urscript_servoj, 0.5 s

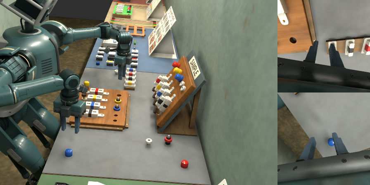R joints 132 80 -123 128 -80 92 141, 333 -331 881, 0 0 -100, 100 -9 0, 44. L joints 88 48 -77 111 93 -101 -129, 426 196 883, 0 0 -100, 20 98 0, 29. Torso joints 260. Base. Camera 696 -1318 1595, -10 88 -46, 98 15 8
servoj([2.3048, 1.4021, -2.1546, 2.2272, -1.3946, 1.6110, 2.4591]) # right
rq_move(153) # right
servoj([1.5389, 0.8454, -1.3476, 1.9292, 1.6200, -1.7608, -2.2541]) # left
rq_move(187) # left
set_torso([0.260])
set_base([0.000, 0.000, 0.0000])

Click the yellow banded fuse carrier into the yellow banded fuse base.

servoj([2.2650, 1.5208, -2.1532, 2.1242, -1.4889, 1.6480, 2.3003]) # right
servoj([1.5122, 0.8556, -1.3695, 1.7626, 1.5588, -1.7305, -2.1137]) # left
set_base([0.000, 0.000, 0.0001])
